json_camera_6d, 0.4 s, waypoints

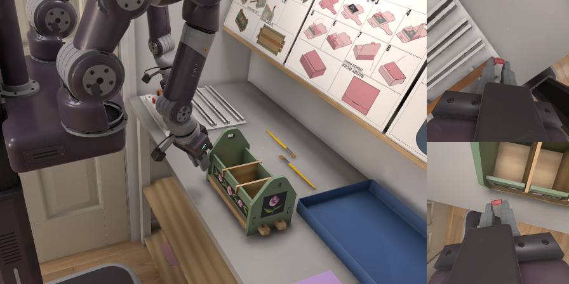R -32 55 1102, 25 59 77, 74 40 -54, 17. L -95 -103 1367, 28 88 39, -37 48 -80, 17. Base. Camera 734, 7 -84 -53
{"right": {"position": [-0.032, 0.055, 1.102], "rotation": [0.628, -0.701, 0.339, 0.738, 0.398, -0.545], "gripper": 0.017}, "left": {"position": [-0.095, -0.103, 1.367], "rotation": [0.887, -0.082, -0.455, -0.366, 0.477, -0.799], "gripper": 0.017}, "base": [0.000, 0.000, 0.000]}

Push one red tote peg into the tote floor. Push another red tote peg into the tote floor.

{"right": {"position": [0.022, 0.116, 1.011], "rotation": [0.281, -0.829, 0.484, 0.957, 0.203, -0.208], "gripper": 0.000}, "left": {"position": [-0.041, -0.064, 1.309], "rotation": [0.752, 0.026, -0.658, -0.616, 0.383, -0.689], "gripper": 0.000}, "base": [0.000, 0.000, 0.000]}
